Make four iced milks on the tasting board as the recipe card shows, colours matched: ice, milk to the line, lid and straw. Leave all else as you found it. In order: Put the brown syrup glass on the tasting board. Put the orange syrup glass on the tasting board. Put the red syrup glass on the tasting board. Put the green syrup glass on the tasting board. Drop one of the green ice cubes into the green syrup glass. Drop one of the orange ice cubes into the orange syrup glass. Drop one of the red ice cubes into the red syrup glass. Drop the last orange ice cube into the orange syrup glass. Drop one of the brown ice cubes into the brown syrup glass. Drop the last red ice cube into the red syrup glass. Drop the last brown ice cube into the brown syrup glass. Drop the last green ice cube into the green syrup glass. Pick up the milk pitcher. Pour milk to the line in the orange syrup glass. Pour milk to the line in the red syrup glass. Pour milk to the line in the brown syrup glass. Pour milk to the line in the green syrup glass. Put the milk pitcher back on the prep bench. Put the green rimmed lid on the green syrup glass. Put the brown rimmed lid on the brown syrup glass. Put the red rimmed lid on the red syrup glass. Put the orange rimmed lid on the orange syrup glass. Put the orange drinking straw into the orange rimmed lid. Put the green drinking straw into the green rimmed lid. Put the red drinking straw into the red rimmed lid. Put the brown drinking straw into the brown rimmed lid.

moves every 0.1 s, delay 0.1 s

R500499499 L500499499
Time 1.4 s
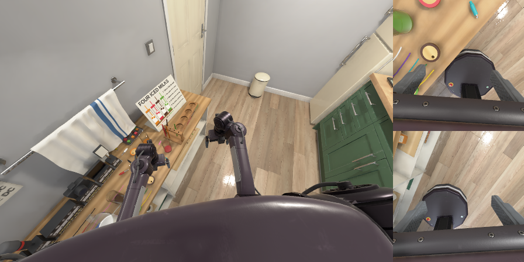C555 R531666343500600500598500519110e546622258 L448682313500600500598500519110e446624222

L499499500
L497496505502501501500
L494492513506502503500
L491487522510503505500
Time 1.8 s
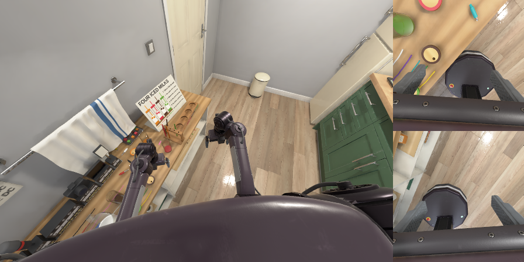C555 R531666343500600500598500519110e545622258 L447681314499600502598501517110e446624222

L489481529513505507500
L487474536515506508500
L488469541518508508500e469495515
L491463543520510508500e463493515
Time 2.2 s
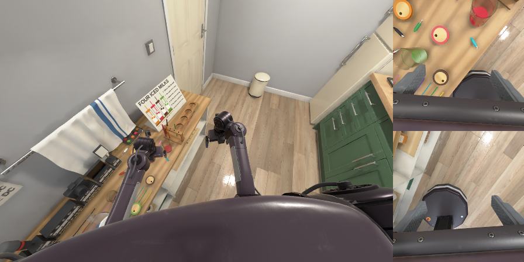C555 R531666343500600500598500519110e545622258 L442672329489597523599509511110e438624226

L496459541521512508500e461489516
L501457538521514507500e459486516
L505458532520516505500e457481516
L509461523517518503500e456477515
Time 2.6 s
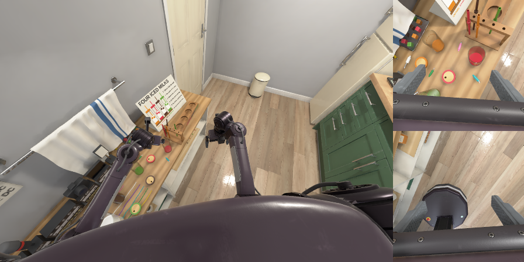C555 R531666343500600500598500519110e546622257 L441654347486583554598520496110e420619232

L512467513514519502500e456472513
L511475502509520502500e457468510
L508484490504519501500e459464508
L503492480499518500500e461461505
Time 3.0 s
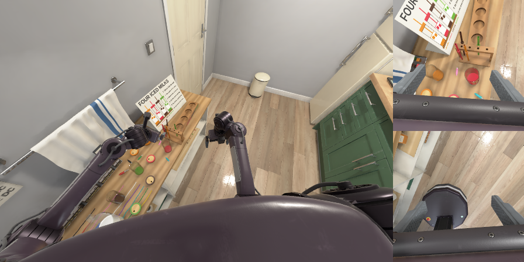C555 R531666343500600500598500519110e546622257 L445641351501572570592526472110e400607237

L496500471494515500500e465460501
L488505463490512500500e469458497
L481509457487509500500e473459494
L476510454485506500500e478461492
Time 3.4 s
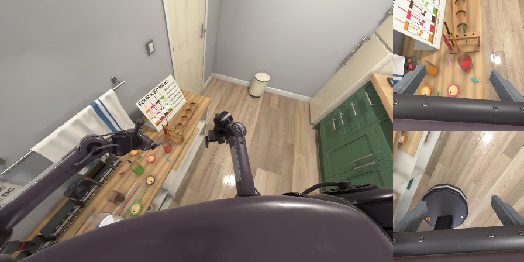C555 R532666343500600500598500519110e546622257 L442642338514578561585522451110e384589236

L473509452483502500500e482464490
L471507452483499501500e486468489
L472505454484498501500e490472489
L476503458486497500500e493477488
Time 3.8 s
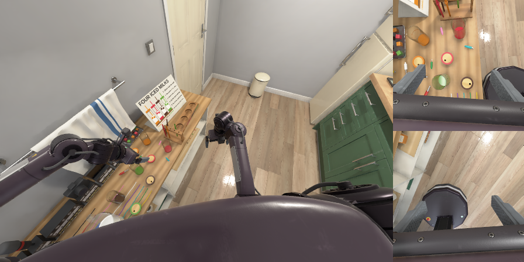C555 R532666343500600500598500519110e546622258 L430646317515590540583510446110e376572231

L479501464488496500500e496482490
L483500470490496501500e497487492
L489500478492497501500e498492496
L495499487495498500500e499496499
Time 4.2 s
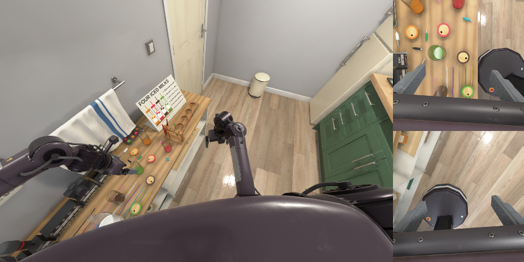C555 R532666343500600500598500519110e546622258 L421647303513596525586502450110e373562225

L498499494
hold
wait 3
L502499499
L503499498
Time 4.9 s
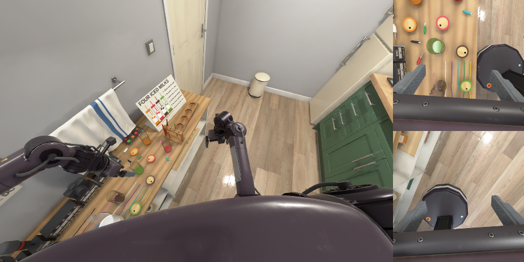C555 R532666343500600500598500519110e546622258 L420647301513597522587500451110e373561224

hold
L501499499
hold
hold
R502499500501500500500
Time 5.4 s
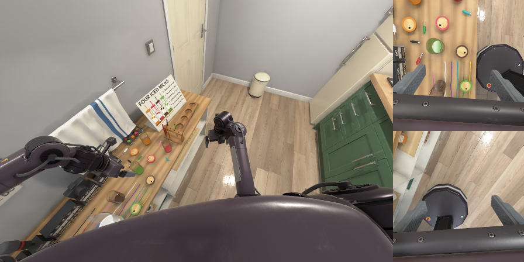C555 R532666343500600500598500519110e546622258 L420646301513597522587500451110e373561224

R503496504503499499500
R503493509505498498500
R504488515508497498500
R505484520511496497500
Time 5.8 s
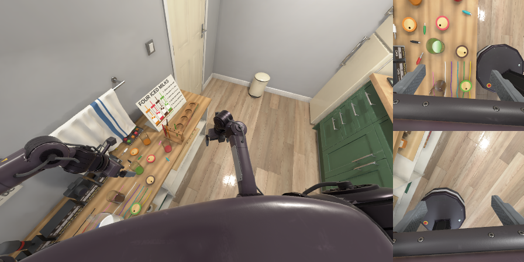C555 R532664346502600506598497521110e548622258 L420646301513597523587500451110e373561224

R504480523513495496500
R503476525515494496500
R500474525516492496500
R497473522517489496500
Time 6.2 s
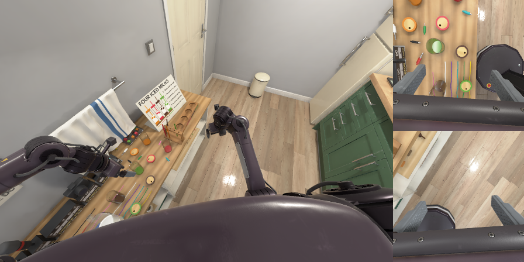C555 R533654357507596527595486527110e557622262 L420646301513597523587500451110e373561224

R493473518517487496500e534491517
R490474514516485496500e536488520
R488477510514484497500e538485519
R486479506512484499500e540481519
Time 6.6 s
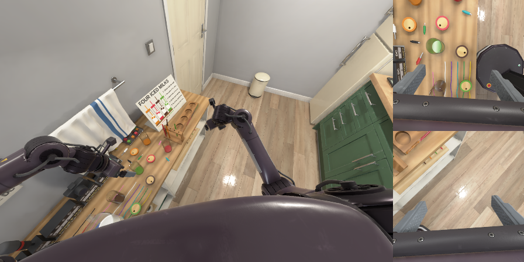C555 R529643364505586551587471541110e572619269 L420646301513597522587500451110e373561224

R485481502510483501500e541475520
R487484498508483502500e541471520
R491489493505484503500e539468518
R497495487501484502500e538465515
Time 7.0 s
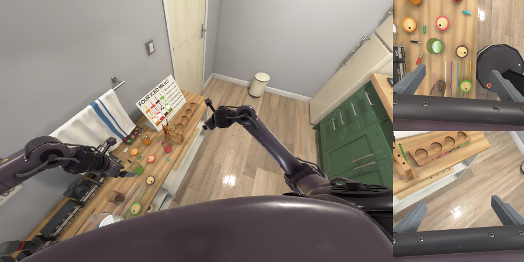C555 R523636365490578562575465556110e590608277 L420647301513597522587500451110e373561224

R504501482497486501500e536463512
R512507477494488501500e534461508
R519511472491491500500e532461503
R526512469489493499500e528462499
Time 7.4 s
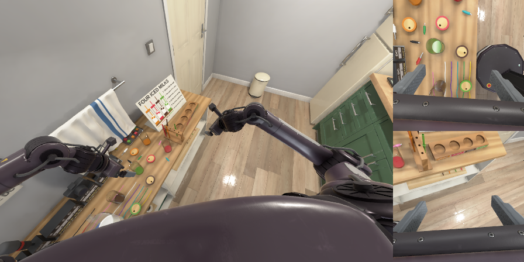C555 R525638356477581554562469572110e607592282 L420646301513597522587500451110e373561224

R530512468487496499500e524464497
R532512467486498499500e521467494
R532510467487500499500e517470492
R531508468487502499500e515473491
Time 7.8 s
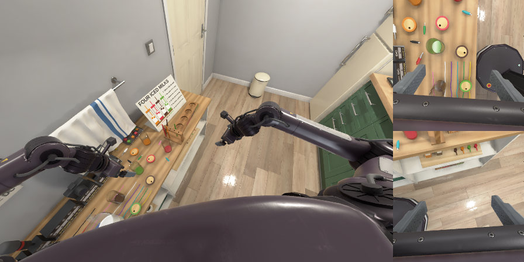C555 R538644343477590536558483580110e618576280 L420647301513597523587500451110e372561224

R529506471488503499500e512477491
R525504474490503499500e509482491
R520503478491503500500e507486492
R516502482493502500500e505490493
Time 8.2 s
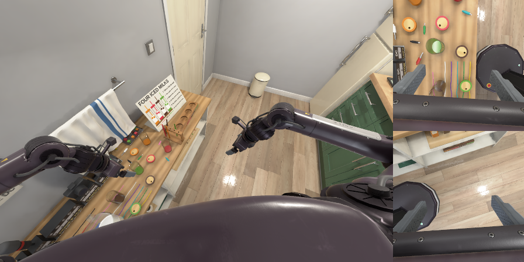C555 R550646331479595522562495579110e624565275 L420646301513597522587500451110e372561224

R511501488495502499500e502494498
R505501493
R501499498
hold
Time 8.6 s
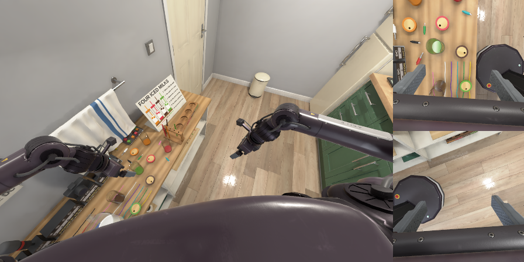C555 R554647327480597516563500577110e626561273 L420646301513597523587500451110e372561224

R500499499
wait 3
R500499498
hold
hold
L494507495499501501500
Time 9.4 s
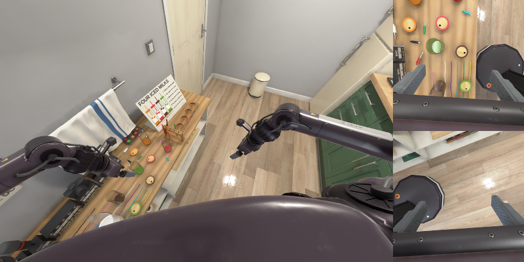C555 R554646326480597516563500577110e626561273 L420647301513597522587500451110e372561224

L487515490498503502493
L480523485497505503500
L475529481496507503489
L473533480496508503500
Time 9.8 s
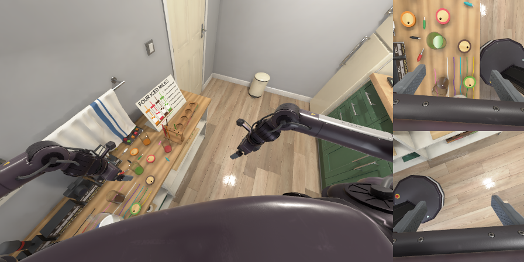C555 R554647326480597516563500577110e626561273 L415653297511598519585501447110e372560223

L472534479496508504487
R501500499 L471533479496508505500
L472533480495508504495
L472533480495507504500
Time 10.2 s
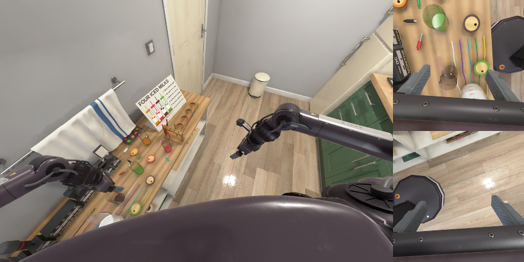C555 R554646326480597516563500577110e626561273 L402668289507599511577501437095e373561221

L472533480496507504496
L473531481496507504500
L476528482496507504500
L482521486497505503500
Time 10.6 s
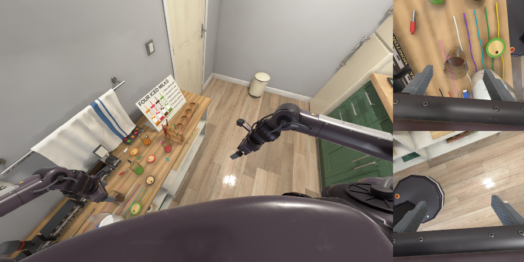C555 R554647326480597516563500577110e626561273 L390683280503600503570500428086e373565222

L488514490499503502500
L494506495500502501500
L499501498500501501503
hold
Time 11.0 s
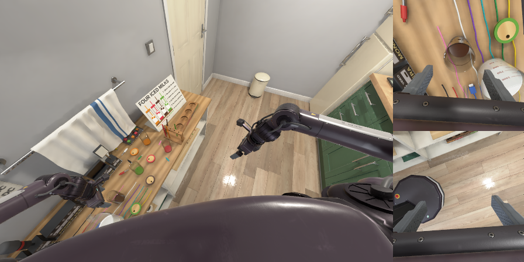C555 R554647326480597516563500577110e626561273 L384690276500600500565500424086e374568223

hold
hold
L500500499500500500496
hold
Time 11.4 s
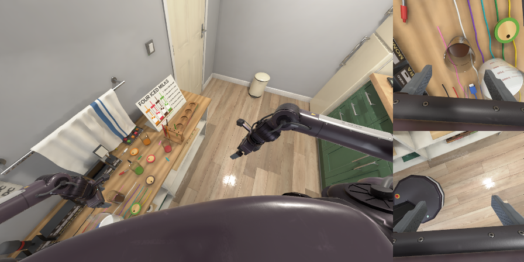C555 R554647326480597516563500577110e626561273 L384690276500600500565501424089e374568223

L501499499
L501499499500500500506
hold
hold
hold
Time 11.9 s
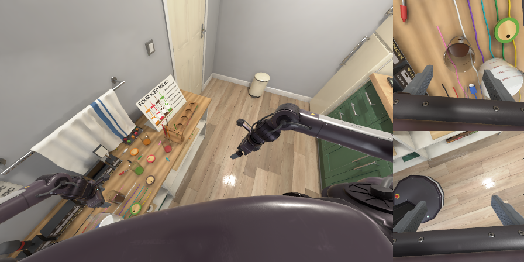C555 R554647326480597516563500577110e626561273 L384690276500600500565500424085e374568223

hold
L500499499
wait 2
L504507503
L508514506
L509520506
L506522504500500500500
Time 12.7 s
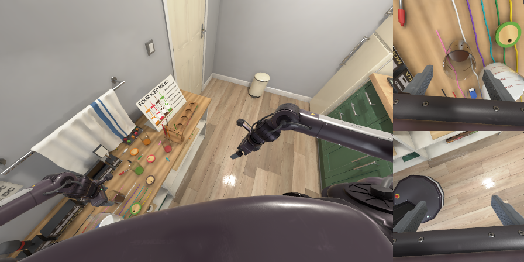C555 R554647326480597516563500577110e626561273 L386694278500600500565500424085e375571225

L503520501
L501515499
L500508499
hold
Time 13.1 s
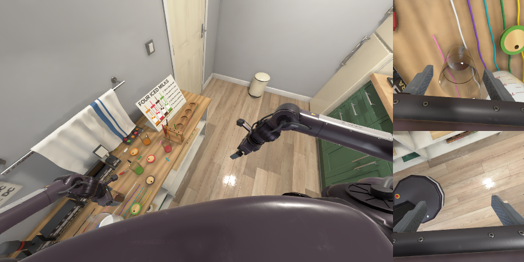C555 R554647326480597516563500577110e626561273 L387702279500600500565500424085e377578227

hold
L501499499500500500492
hold
hold
hold
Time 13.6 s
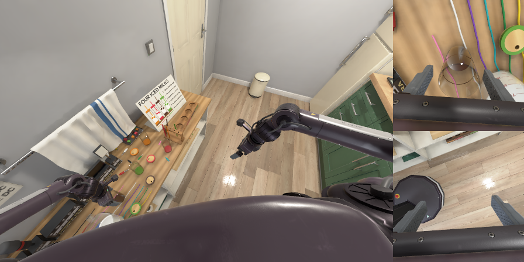C555 R554647326480597516563500577110e626561273 L387702279500600500565500424083e377578228

L500499500500500500492
hold
L500499499500500500492
hold
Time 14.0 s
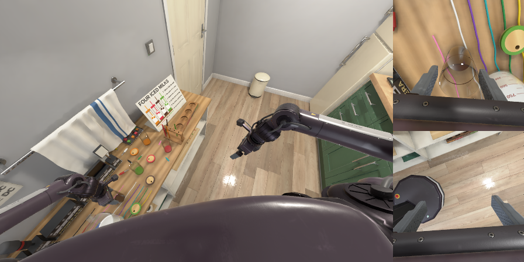C555 R554647326480597516563500577110e626561273 L387702279500600500565500424062e378578228

L501499499500500500492
hold
L500500499500500500492
hold
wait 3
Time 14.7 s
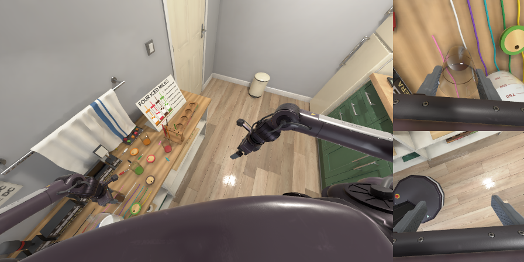C555 R554647326480597516563500577110e626561273 L387702279500600500565500424057e377578228

L500489499
L500478499
L500469500
L501463499
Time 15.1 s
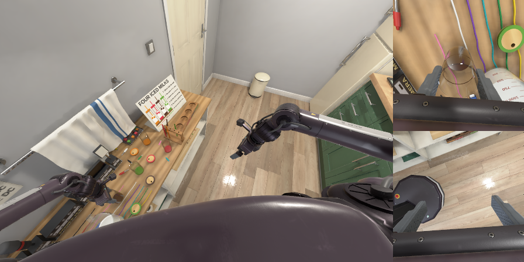C555 R554647326480597516563500577110e626561273 L387696279500600500565500424057e376575226

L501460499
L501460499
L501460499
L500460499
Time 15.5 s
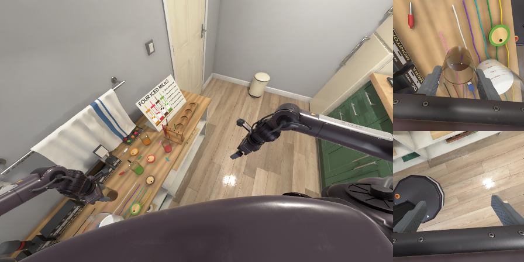C555 R554647326480597516563500577110e626561273 L387679279500600500565500424057e373565222

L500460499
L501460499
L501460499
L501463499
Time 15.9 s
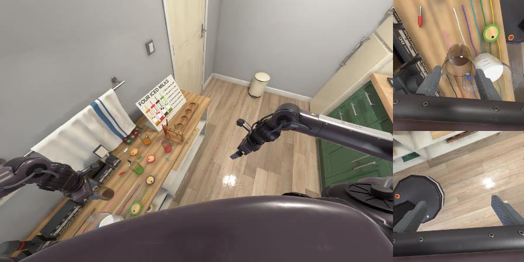C555 R554647326480597516563500577110e626561273 L387661279500600500565500424058e372555217

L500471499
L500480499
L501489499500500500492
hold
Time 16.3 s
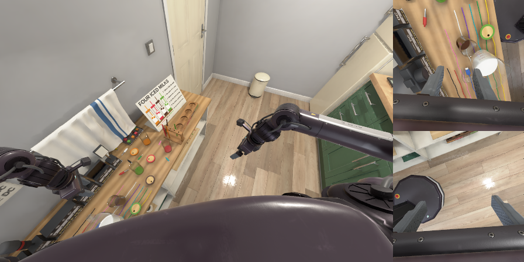C555 R554647326480597516563500577110e626561273 L387650279500600500565500424049e372549214

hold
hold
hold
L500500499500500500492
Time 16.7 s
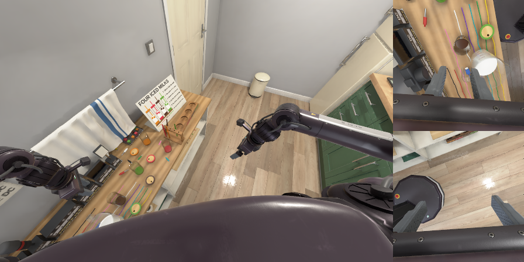C555 R554647326480597516563500577110e626561273 L387650279500600500565500424041e372549214

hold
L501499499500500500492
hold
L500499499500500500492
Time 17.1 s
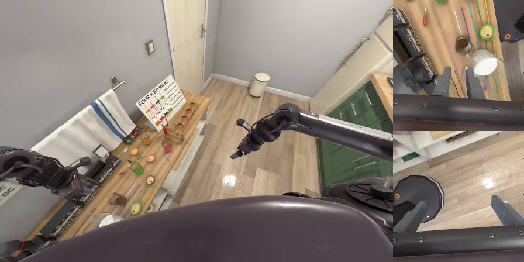C555 R554647326480597516563500577110e626561273 L387650279500600500565500424025e372549214

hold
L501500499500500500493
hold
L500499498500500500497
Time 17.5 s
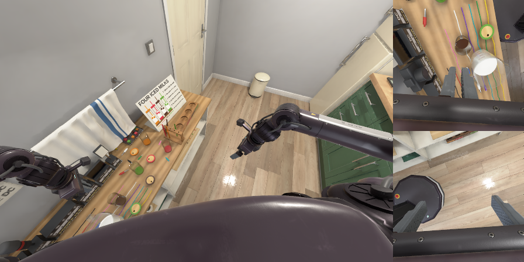C555 R554647326480597516563500577110e626561273 L387650279500600499565499424009e372549214

L500499498
L501499499500500500497
L501504499500500500509
L500513498
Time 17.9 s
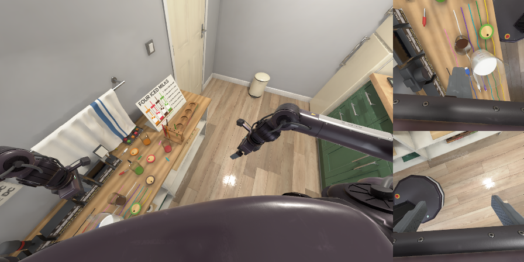C555 R554647326480597516563500577110e626561273 L387650279500600499565499424000e372549214

L501525496500500500533
L501535494
L501542494501500500540
L502544494501500500529
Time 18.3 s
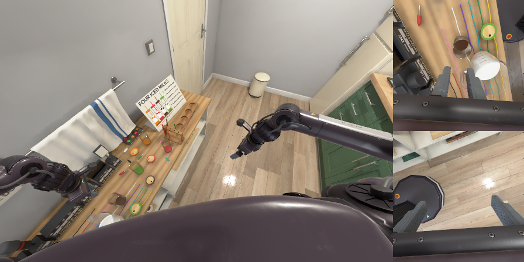C555 R554647326480597516563500577110e626561273 L387663277500600499565499424034e372553216

L502544493501500501535
L501542493
L501535494500500500515
L501525496500500500500
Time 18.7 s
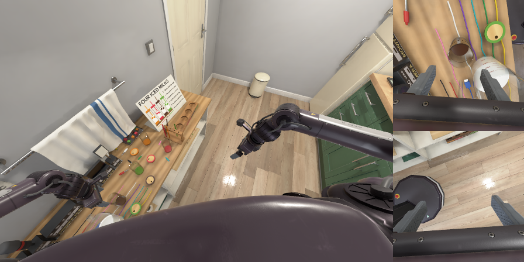C555 R554647326480597516563500577110e626561273 L388682275500600500565500424083e373562219

L501515498
hold
L501500499
hold
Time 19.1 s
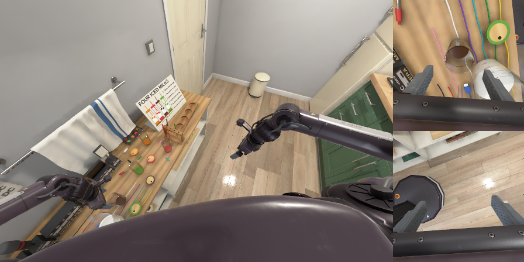C555 R554647326480597516563500577110e626561273 L388688274500600500565500424084e374567221

hold
L503508501
L506518503
L506524502
L504525502
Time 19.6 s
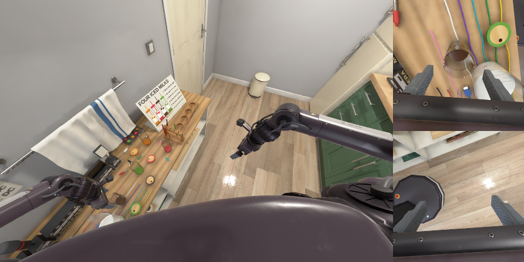C555 R554647326480597516563500577110e626561273 L389692275500600500565500424084e375570223

L502522501
L501517500
L500509499
hold
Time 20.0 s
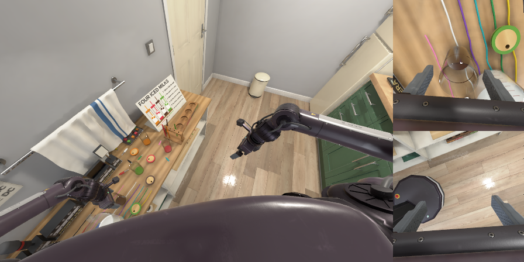C555 R554647326480597516563500577110e626561273 L390702276500600500565500424084e377578225

hold
L501499499501500500492
hold
hold
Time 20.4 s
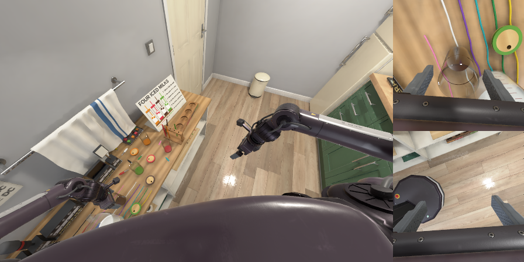C555 R554647326480597516563500577110e626561273 L390702276500600500565500424084e377578225

hold
L500499499500500500492
hold
L500499499500500500492
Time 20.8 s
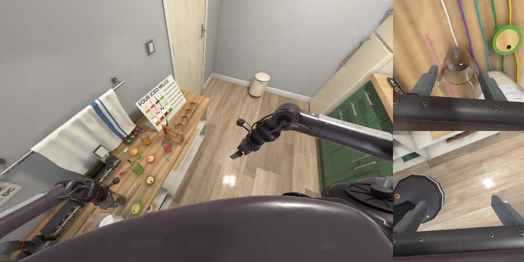C555 R554647326480597516563500577110e626561273 L390702276500600500565500424069e377578225

hold
L501500499500500500492
hold
L501500499500500500492
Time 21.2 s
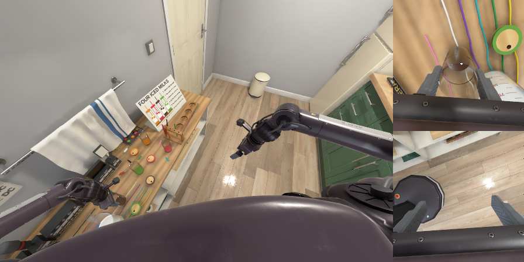C555 R554647326480597516563500577110e626561273 L390702276500600500565500424056e377578225

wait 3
L501490499
L501478499
L499468500
L500462500
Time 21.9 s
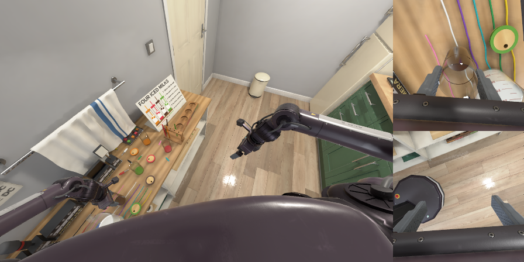C555 R554647326480597516563500577110e626561273 L390698275500600500565500424056e376575224

L500460500
L500460499
L500460499
L500460500
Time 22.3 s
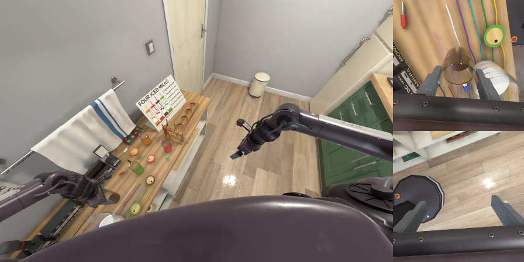C555 R554647326480597516563500577110e626561273 L390681276500600500565500424056e373564220

L501460499
L501460499
L500461499
L500463498
